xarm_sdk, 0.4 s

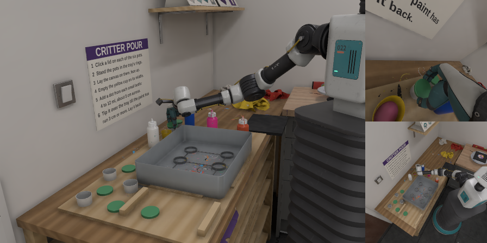R 319 -759 65, -3 -18 -98, -13 -97 19, 51, tips 15 12 124, 24 78 125, 6 78 125, -10 42 57, -22 41 52. Base. Camera 890 621 568, -39 -86 -32, -90 43 -4
arm.set_servo_cartesian([318.6, -759.4, 65.4, 169.3, 0.0, -7.8])
arm.set_gripper_position(448)
arm.move_thumb(15.0, 11.9, 124.3)
arm.move_index(23.9, 77.5, 125.3)
arm.move_middle(6.3, 77.6, 124.9)
arm.move_ring(-10.4, 42.4, 57.2)
arm.move_little(-21.7, 41.2, 51.9)
base.move(0.0, 0.0, 0.0)

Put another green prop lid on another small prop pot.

arm.set_servo_cartesian([317.9, -766.1, 57.9, 170.6, -0.2, -7.8])
arm.set_gripper_position(316)
arm.move_thumb(15.2, 19.5, 123.8)
arm.move_index(23.3, 74.1, 124.8)
arm.move_middle(6.3, 73.4, 124.2)
arm.move_ring(-10.2, 41.8, 57.5)
arm.move_little(-21.1, 40.7, 52.2)
base.move(0.1, 0.0, 0.0)
